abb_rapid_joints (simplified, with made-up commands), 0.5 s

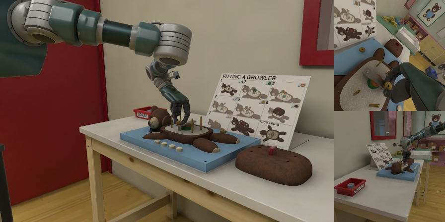R joints 67 60 -87 104 54 -108 147, 462 -350 71, 0 -1 -100, -20 -98 1, 17, tips 13 30 125, 24 59 125, 7 63 125, -10 43 56, -22 42 51. Torso joints 752. Base. Camera -390 -808 308, 84 51 -20, 51 -86 -2
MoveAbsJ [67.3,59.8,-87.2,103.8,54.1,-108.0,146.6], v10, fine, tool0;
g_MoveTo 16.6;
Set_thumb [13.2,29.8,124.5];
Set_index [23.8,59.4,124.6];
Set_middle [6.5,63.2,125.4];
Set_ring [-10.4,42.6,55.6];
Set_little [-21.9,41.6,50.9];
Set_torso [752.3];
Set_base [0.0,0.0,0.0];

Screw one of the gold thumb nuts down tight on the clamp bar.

MoveAbsJ [66.5,57.9,-85.1,100.0,57.7,-111.2,152.2], v40, fine, tool0;
g_MoveTo 1.7;
Set_thumb [16.2,43.8,120.6];
Set_index [23.0,55.4,123.7];
Set_middle [5.5,57.4,122.6];
Set_ring [-10.7,42.9,55.2];
Set_little [-21.5,41.6,51.0];
Set_base [0.2,-0.2,0.0];
